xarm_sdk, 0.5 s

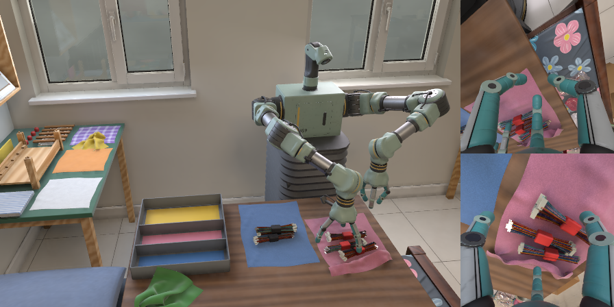R 611 -38 47, 0 0 -100, -2 100 0, 142, tips 0 -81 146, 70 41 147, -70 41 147. L 445 154 69, 0 0 -100, 1 100 0, 40, tips 0 28 147, 24 -14 147, -24 -14 147. Base. Camera 1656 -543 973, -88 10 -47, 12 99 -2
right.set_servo_cartesian([610.6, -38.2, 47.0, 179.8, 0.0, -179.1])
right.set_gripper_position(850)
right.move_thumb(0.0, -81.4, 146.4)
right.move_index(70.2, 40.5, 146.7)
right.move_middle(-70.0, 40.6, 146.6)
left.set_servo_cartesian([445.1, 153.7, 69.2, -179.9, 0.3, 179.7])
left.set_gripper_position(240)
left.move_thumb(0.0, 28.2, 146.7)
left.move_index(24.3, -14.0, 146.6)
left.move_middle(-24.2, -14.0, 146.6)
base.move(0.0, 0.0, 0.0)

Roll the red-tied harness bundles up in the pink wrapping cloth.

right.set_servo_cartesian([606.0, -36.9, 22.0, 179.8, 0.0, -179.1])
right.move_thumb(0.0, -81.3, 146.5)
right.move_index(70.1, 40.6, 146.8)
right.move_middle(-69.9, 40.6, 146.7)
left.set_servo_cartesian([445.4, 153.8, 69.0, -179.9, 0.3, 179.7])
left.move_thumb(0.0, 28.6, 146.4)
left.move_index(24.3, -13.7, 147.0)
left.move_middle(-24.2, -13.7, 147.0)
base.move(-0.1, -0.1, 0.0)
